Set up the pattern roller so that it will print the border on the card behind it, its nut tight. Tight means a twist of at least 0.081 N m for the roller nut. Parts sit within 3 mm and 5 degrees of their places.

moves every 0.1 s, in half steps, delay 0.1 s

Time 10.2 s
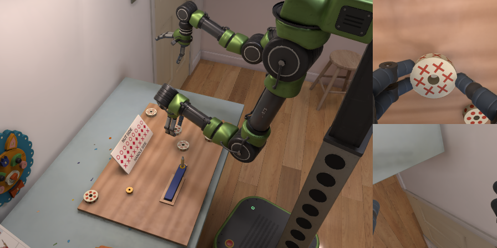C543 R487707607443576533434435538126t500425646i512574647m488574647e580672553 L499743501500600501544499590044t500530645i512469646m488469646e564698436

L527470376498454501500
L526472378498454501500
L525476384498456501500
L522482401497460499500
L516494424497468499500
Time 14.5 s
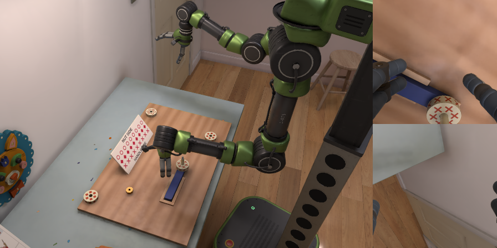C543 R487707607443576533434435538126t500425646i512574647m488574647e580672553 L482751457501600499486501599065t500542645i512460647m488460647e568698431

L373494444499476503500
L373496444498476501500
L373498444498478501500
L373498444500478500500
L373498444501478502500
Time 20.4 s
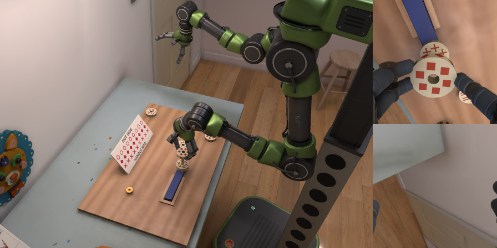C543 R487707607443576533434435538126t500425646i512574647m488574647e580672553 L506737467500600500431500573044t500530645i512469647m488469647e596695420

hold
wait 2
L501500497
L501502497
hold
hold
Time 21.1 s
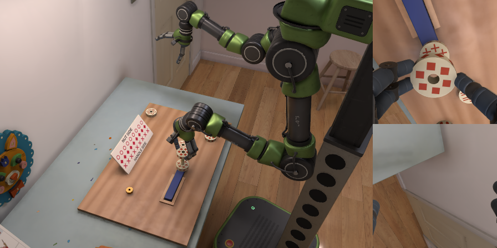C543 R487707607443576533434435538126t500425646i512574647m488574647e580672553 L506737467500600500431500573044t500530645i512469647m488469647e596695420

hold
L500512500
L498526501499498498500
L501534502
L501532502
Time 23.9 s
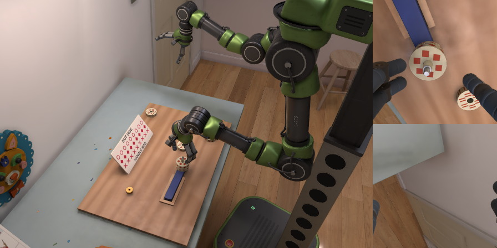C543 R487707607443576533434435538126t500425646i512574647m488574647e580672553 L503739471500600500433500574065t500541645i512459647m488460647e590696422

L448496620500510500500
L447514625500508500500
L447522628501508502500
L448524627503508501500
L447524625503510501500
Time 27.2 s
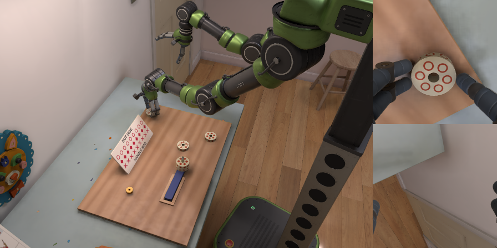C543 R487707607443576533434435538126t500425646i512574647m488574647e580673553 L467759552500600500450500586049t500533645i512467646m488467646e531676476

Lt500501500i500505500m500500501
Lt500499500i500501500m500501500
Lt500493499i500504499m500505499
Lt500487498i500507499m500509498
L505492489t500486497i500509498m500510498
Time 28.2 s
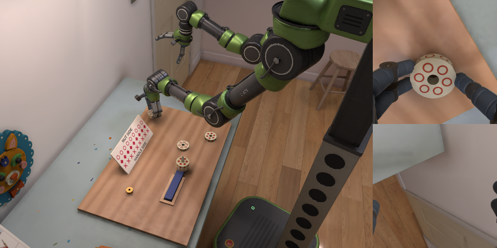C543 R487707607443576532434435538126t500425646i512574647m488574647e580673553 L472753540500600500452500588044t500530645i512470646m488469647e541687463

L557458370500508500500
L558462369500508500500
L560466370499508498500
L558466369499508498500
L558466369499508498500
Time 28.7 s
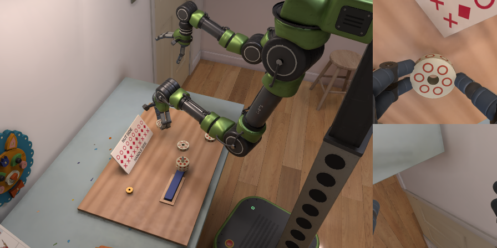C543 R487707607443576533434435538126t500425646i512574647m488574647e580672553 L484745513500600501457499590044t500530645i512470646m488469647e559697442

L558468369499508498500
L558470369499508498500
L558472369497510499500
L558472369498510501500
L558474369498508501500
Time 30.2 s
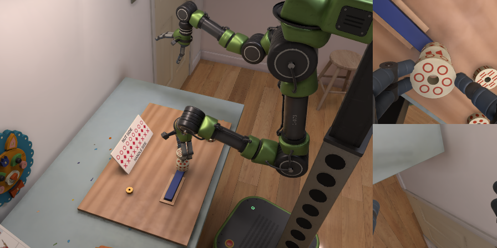C543 R487707607443576533434435538126t500425646i512574647m488574647e580672553 L505737466500600500467500594044t500530645i512470646m488469647e593696424

L501536502
L501532502
L503530501
L502526499
L502524499
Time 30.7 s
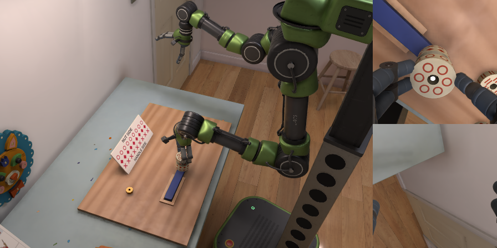C543 R487707607443576533434435538126t500425646i512574647m488574647e580672553 L505744467500600499467500594044t500530645i512470646m488469647e593696424

L502520499t500490497i500508498m500509498
L502514499t500497500i500503500m500503500
Lt500501500i500499500m500499500
Lt500502500i500498500m500498500
Lt500503500i500497500m500497500
Lt500504500i500496500m500496500
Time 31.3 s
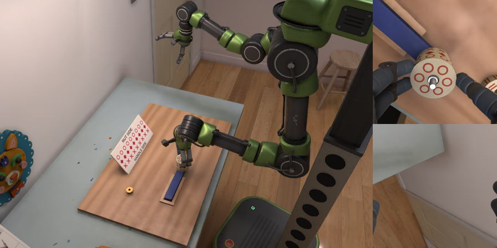C543 R487707607443576533434435538126t500425646i512574647m488574647e580672553 L505747467500600499467500594049t500533645i512468647m488466647e593696424

Lt500509500i500492500m500492500
Lm500494500
hold
hold
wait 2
L486490490500496500500
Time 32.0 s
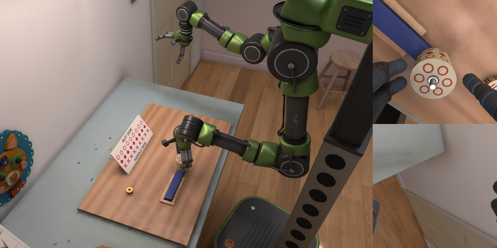C543 R487707607443576533434435538126t500425646i512574647m488574647e580672553 L505747467500600499467500594064t500541645i512460647m488460647e593696424

L467482479500492500500
L431482459500484500500
L406490443500480500500t500496500i500504500m500504500
L386502432500476500500t500488500i500512500m500512500
L379510428500474500500t500488500i500512500m500512500
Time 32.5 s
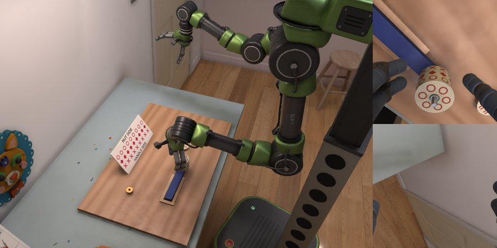C543 R487707607443576533434435538126t500425646i512574647m488574647e580672553 L493745460500600500459500591061t500540645i512462647m488461647e583698429

L376516427500472500500t500498500i500502500m500502500
L377518426498472501500t500494499i500505499m500505499
L380522427498474501500t500499500i500502500m500502500
L388524431498476501500t500493499i500506499m500507499
L407526445499478503500t500498500i500502500m500502500
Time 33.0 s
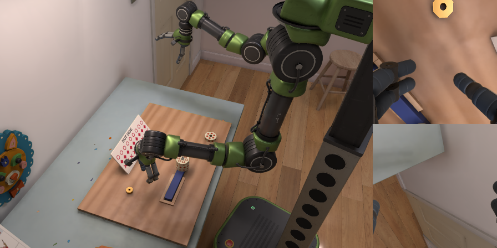C543 R487707607443576533434435538126t500425646i512574647m488574647e580672553 L467749444501600500442501581041t500530645i512471646m488471647e561698430

L431526459499484503500t500496499i500503499m500503499
L463518477499490503500t500501500i500500501m500499500
Lt500501501
L499500498500498500500
L503498501
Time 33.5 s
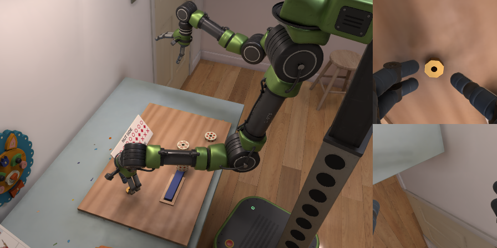C543 R487707607443576533434435538126t500425646i512574647m488574647e580672553 L455753437500600500434500575037t500528645i512473647m488473646e553696429

hold
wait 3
L503498501
L504498502
hold
hold
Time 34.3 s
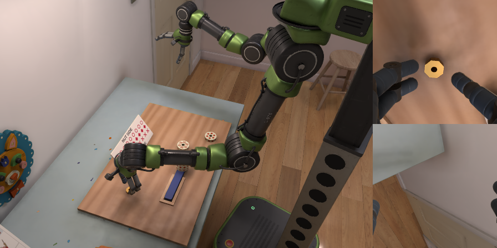C543 R487707607443576533434435538126t500425646i512574647m488574647e580672553 L455753438500600500434500575038t500528646i512473647m488473646e553696429

hold
L502508499t500498500i500502500m500503501
L502518499t500496499i500504499m500502500
L502524499t500498500i500502500m500502500
L502524499t500496499i500504499m500503499
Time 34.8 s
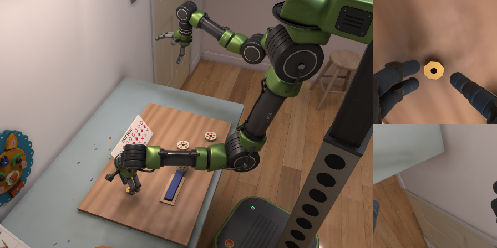C543 R487707607443576533434435538126t500425646i512574647m488574647e580672553 L455756438501600500434500575033t500525645i512476647m488475647e553696429

L500522500t500498500i500503500m500503500
L503520501t500496500i500505500m500505500
L503512501t500496500i500504500m500504500
Lt500496500i500505500m500505500
Lt500496500i500505500m500505500
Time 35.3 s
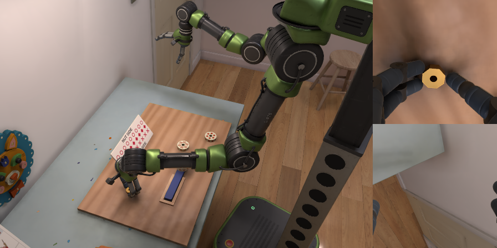C543 R487707607443576533434435538126t500425646i512574647m488574647e580672553 L455760438500600500434500575023t500520645i512481646m488480646e553696429

Lt500496500i500505500
Lt500501500i500499500m500505500
Lt500496499i500503499m500503499
R503494501 L502494499t500491496i500507497m500506497
R503484501e498484501 L502484499t500488496i500509497m500507497e498486501
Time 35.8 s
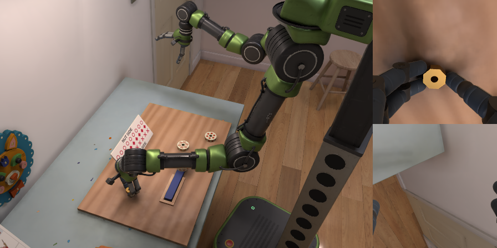C543 R487707607443576533434435538126t500425646i512574647m488574647e580672553 L455760438500600500434500575019t500519645i512483647m488483647e553696429

R503468501e498466501 L502468499t500492497i500507498m500505498e498468501
R504452499e498450501 L503450501t500492498m500506498e498452501
R504438499e497442502 L503436501e498446501
R504434499e495442503 L503432501i500508498m500507498e498446501
R503436501e495442503 L503436501e498448501
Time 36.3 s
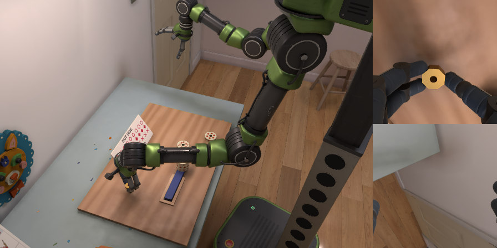C543 R487697607443576533434435538126t500425646i512574647m488574647e580664553 L455750438500600500434500575018t500518645i512483647m488483646e553688429

R502444499e497444502 L503444501e498448501
R502448499e497444502 L503448501t500491497i500508497e497448499
R502450499e498446501 L503450501e497446499
R504446499e498444501 L503446501e497446499
R504446499e498444501 L502444499e497446499
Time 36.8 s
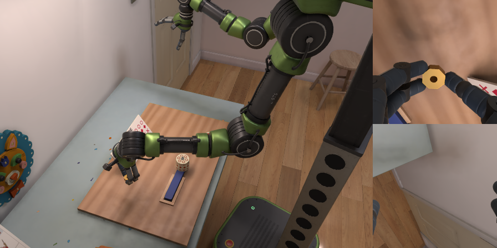C543 R487686607443576533434435538126t500425646i512574647m488574647e580652553 L455738438500600500434500575018t500518645i512483647m488483646e553677429

R504444499e497444502 L502444499e497446499
R503452501e498446501 L502452499t500490496i500508497m500508497e496446501
R503466501e498452501 L503466501e496452501
Li500509497
Lt500490496
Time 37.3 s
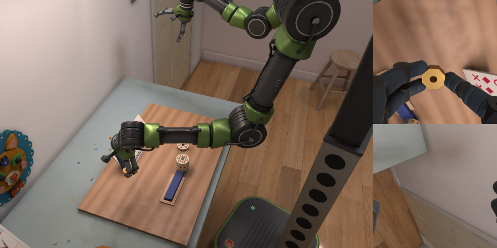C543 R487677607443576533434435538126t500425646i512574647m488574647e580642553 L455730438500600500434500575018t500518645i512483647m488483646e553666429

hold
Lt500489496i500510496m500509497
hold
hold
L508498519
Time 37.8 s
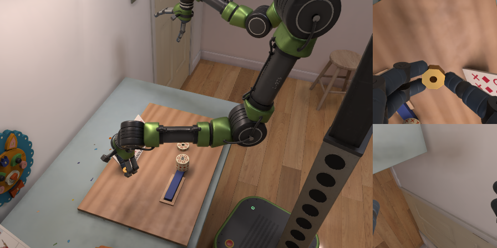C543 R487677607443576533434435538126t500425646i512574647m488574647e580642553 L455730438500600500434500575018t500518644i512483646m488483646e553666429

L515502543500498500500
L526508577500494500500
L533512603500492500500
L539514621501492502500
L540512627501492502500
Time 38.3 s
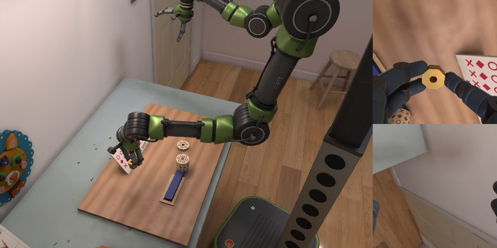C543 R487677607443576533434435538126t500425646i512574647m488574647e580642553 L459732453500600500431501573018t500518644i512483646m488483646e557667432

L543514631501492502500
L541514629500490500500
L540516627500492500500
L539514621500492500500
L532512604503494501500
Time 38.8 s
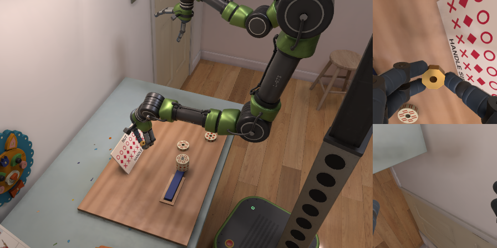C543 R487677607443576533434435538126t500425646i512574647m488574647e580642553 L468736481500600499427501568018t500518644i512483646m488483646e560667436

L525508580503494501500
L515504548
L509500520
hold
hold
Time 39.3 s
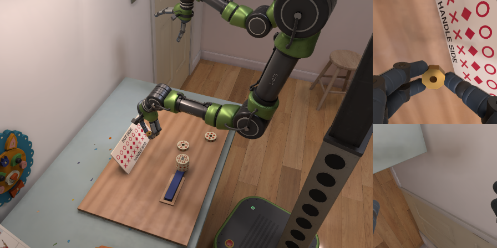C543 R487677607443576533434435538126t500425646i512574647m488574647e580642553 L471737491500600500425500566018t500518644i512483646m488483646e559667438

hold
hold
hold
L501498497
hold
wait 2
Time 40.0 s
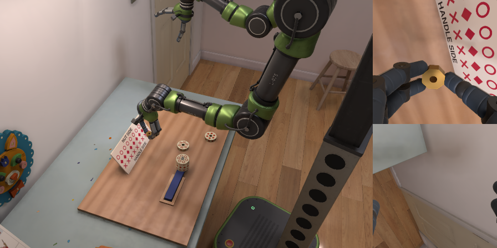C543 R487677607443576533434435538126t500425646i512574647m488574647e580642553 L471737491500600500425500566018t500518644i512483646m488483646e559667438

B499500500
B492500500
B478500500
B462500500
B449500500
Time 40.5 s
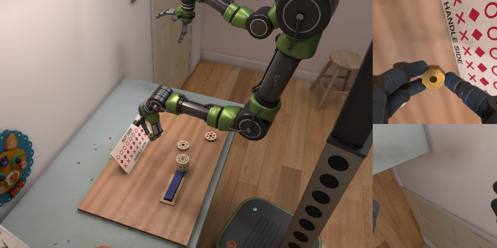C543 R492679604444576532434435538126t500425646i512574647m488574647e587643548 L476738487501600500425501566018t500518644i512483646m488483646e566667433

B442500500
B439500500
B442500500
B451500500
L493504507 B464500500
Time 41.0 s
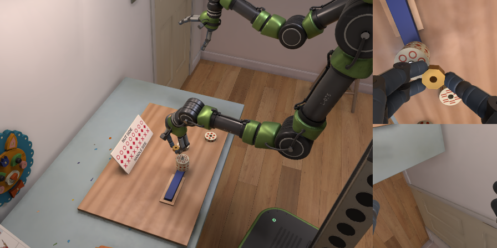C543 R519676584443575533435434537126t500425646i512574647m488574647e611642531 L502736468500600501425499566018t500518644i512483646m488483646e589667416

B480500500
hold
hold
hold
hold
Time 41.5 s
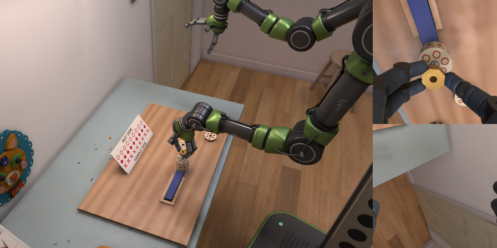C543 R520678583444576532434435538126t500425646i512574647m488574647e614642529 L504737467500600500425500566018t500518644i512483646m488483646e593667414

hold
hold
hold
hold
hold
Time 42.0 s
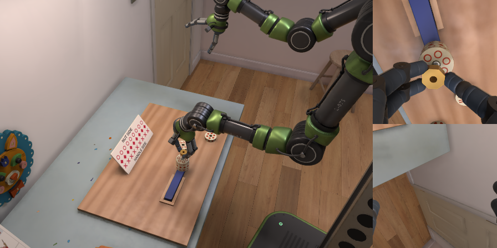C543 R522677582443576533434434538126t500425646i512574647m488574647e615642528 L506737466500600500425500566018t500518644i512483646m488483646e594667413

hold
hold
hold
L504506499497500499500
L503514501493500497500
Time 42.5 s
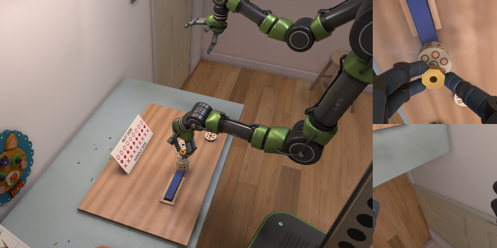C543 R521677582443576533434435538126t500425646i512574647m488574647e615642528 L505737466500600500425500566018t500518644i512483646m488483646e593667413

L502518503
L501516502
L501512502
L502510499
hold
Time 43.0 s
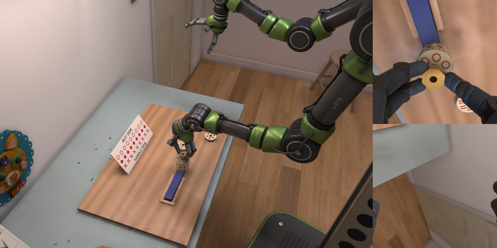C543 R521677582443576533434435538126t500425646i512574647m488574647e615642528 L505741467502600497425503566018t500518644i512483646m488483646e591667415

hold
hold
hold
hold
L503502501m500510496
L503504501500506500500
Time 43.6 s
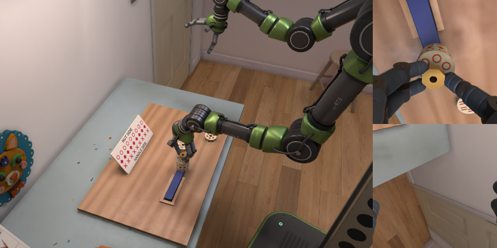C543 R521677582443576533434435538126t500425646i512574647m488574647e615642528 L505741467502600497425503566018t500518644i512483646m488483646e591667415

L504504499500532500500
L503500498500566500500
L503500498500600500500
L503498498500622500500
L504498499500638500500
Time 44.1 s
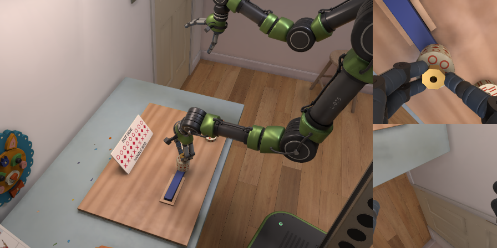C543 R521677582443576533434435538126t500425646i512574647m488574647e615642528 L506742467500600496465504594017t500518644i512483646m488484646e588666415

L503498498502646499500
R502498499 L503498498502650499500
L503498498502652499500
L503498498499654498500
L502496496499654498500
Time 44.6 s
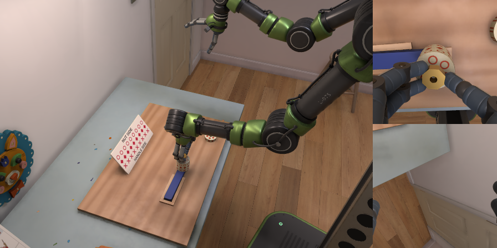C543 R521677582443576533434435538126t500425646i512574647m488574647e615642528 L506742466496600498567504574017t500518644i512483646m488484646e573661421

L502496496499652498500
L502498496499652498500
L501498497497652499500
L501496497497654499500
L501496497496654501500
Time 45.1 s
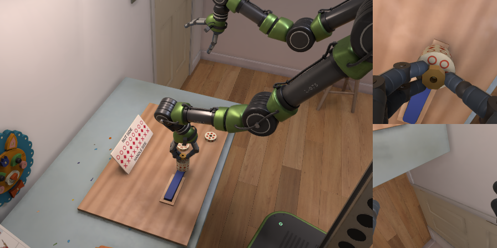C543 R521677582443576533434435538126t500425646i512574647m488574647e615642528 L506742466497600503596504472017t500518644i512483646m488484646e562653430

L501498497497654502500
L501498497497654502500
L501498497498654501500
L499498498497654502500
L499498498497654502500
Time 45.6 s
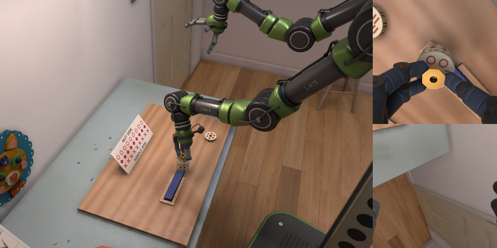C543 R521677582443576533434435538126t500425646i512574647m488574647e615642528 L506742466501600505517505402017t500518644i512483646m488484646e569656433

L497498499498654504500
L497498499499654503500
L500498500499654503500
L500498500499654503500
L501498502501650504500
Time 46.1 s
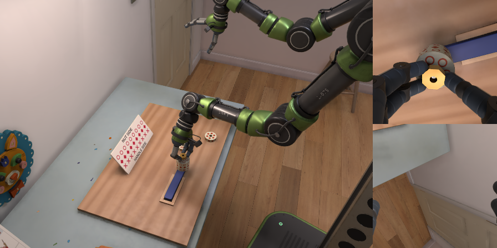C543 R521677582443576533434435538126t500425646i512574647m488574647e615642528 L505742466505600501419505442017t500518644i512483646m488484646e583663424

L501498502502646503500t500490497m500509497
L501498502502634503500t500495499i500505499m500504499
L500498500502618503500t500501500i500499500m500499500
L498498501503586505500t500501500i500498500m500498500
L498498501502550503500t500502500i500497500m500497500
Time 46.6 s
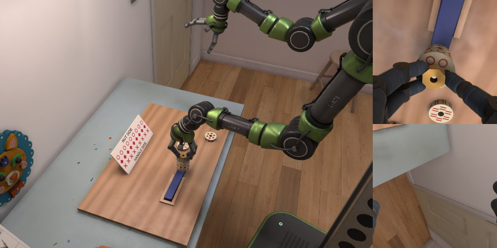C543 R521677582443576533434435538126t500425646i512574647m488574647e615642528 L506742466504600497405504531021t500520645i512482647m488482646e591666416

Lt500503500i500496500m500497500
Lt500505500i500494500m500495500
hold
L502498499i500497500
L503498498501492502500t500504500i500496500m500495500
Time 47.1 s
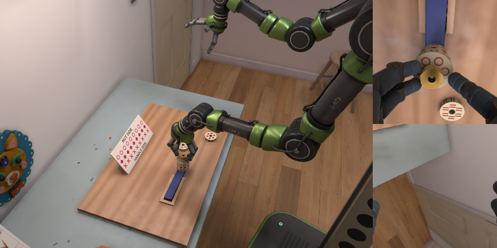C543 R521677582443576533434435538126t500425646i512574647m488574647e615642528 L505742467503600498408503539031t500525645i512476647m488477646e591666416

L503496498501466502500
L503494498502434503500
L503494498502402503500
L503496498501384504500
L502498499501370504500
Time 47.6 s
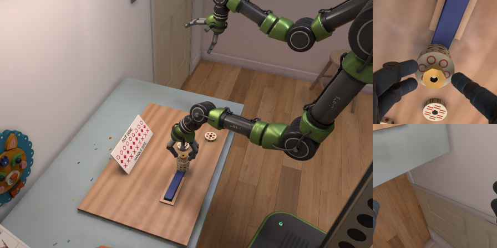C543 R521677582443576533434435538126t500425646i512574647m488574647e615642528 L506742466502600500400502492038t500528645i512473647m488473646e590666418

L500498500499362506500
L500498500499356503500
L499496498499354503500
L501496497500354500500
L502496499499356498500
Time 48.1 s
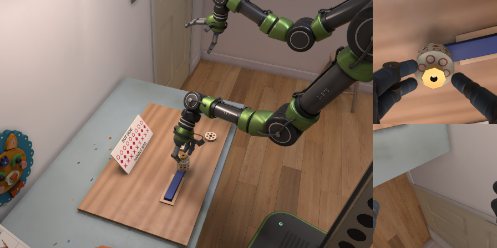C543 R521677582443576533434435538126t500425646i512574647m488574647e615642528 L506742466499600501456501410038t500528645i512473647m488472646e578661429

L503496498499356498500
L503496498499356498500
L503498498499356498500
L503498498501356497500
L503496498502356499500
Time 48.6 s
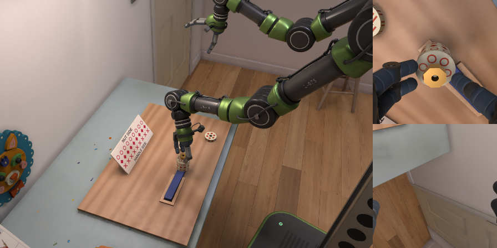C543 R521677582443576533434435538126t500425646i512574647m488574647e615642528 L506742466499600500557501418038t500528645i512473647m488472646e562652436

L503496498502356499500
L503496498502356499500
L504498499502356499500
L504498499502356499500
L504498499502356499500
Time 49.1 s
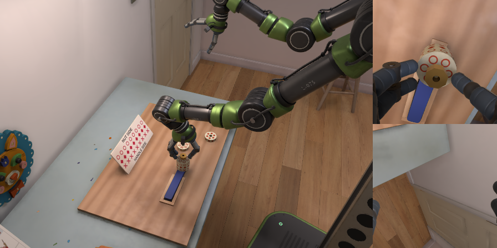C543 R521677582443576533434435538126t500425646i512574647m488574647e615642528 L506742466499600500600501509038t500528645i512472647m488472646e561653429

L503496501502356499500
L504498499502356499500t500498500i500503500m500503500
L504498499502356499500m500502500
L504498499502354499500
L503500501503356501500t500498500i500502500m500501500
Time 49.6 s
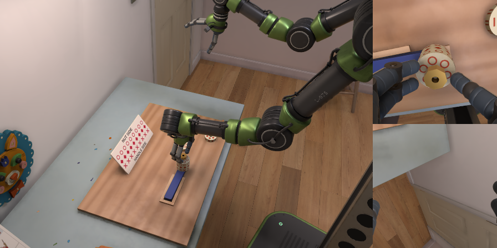C543 R521677582443576533434435538126t500425646i512574647m488574647e615642528 L506742466500600499540501592034t500526645i512475647m488474646e576662419

L503500501501358502500i500503500m500502500
L501502502501372502500t500496500i500505500m500504500
L501500502501390502500i500505500m500504501
L501500502502428503500t500496501i500505500m500504501
L501500502501462502500t500496501i500505500m500505500
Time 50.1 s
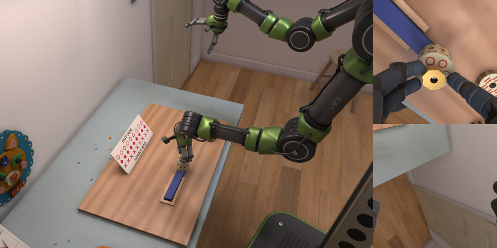C543 R521677582443576533434435538126t500425646i512574647m488574647e615642528 L506742467501600500455500589025t500522645i512481647m488478647e589666414

Lt500496501i500505500m500506500
Lt500495500i500501500m500506500
Lt500498499i500502499m500501499
Lt500495498i500504498m500503498
L503500498498514501500t500493497i500507498m500505498
L503498498498544501500i500506498
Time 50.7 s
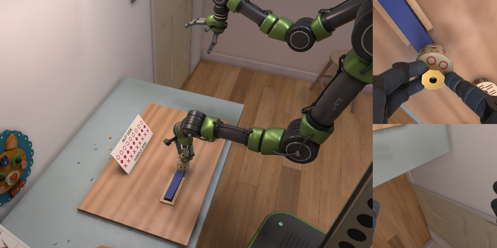C543 R521677582443576533434435538126t500425646i512574647m488574647e615642528 L506742467500600500450500586019t500518646i512482647m488481647e590666414

L503498498500578500500t500494498
L503498498500610500500
L502498499500630500500m500505498
L502498499500642500500t500492497i500506498m500506498
L502498499502644499500i500507498
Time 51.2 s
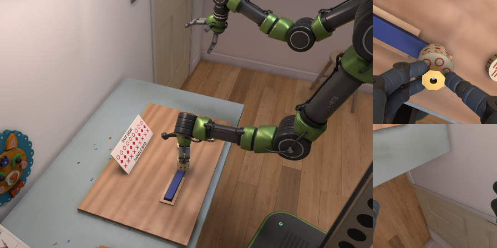C543 R521677582443576533434435538126t500425646i512574647m488574647e615642528 L506742467499600499514501599019t500518645i512483646m488482646e579663417

L503498498501644497500t500491497
L503498498501644497500m500506498
L503498498499646498500
L502498496499646498500
L502498496497646499500
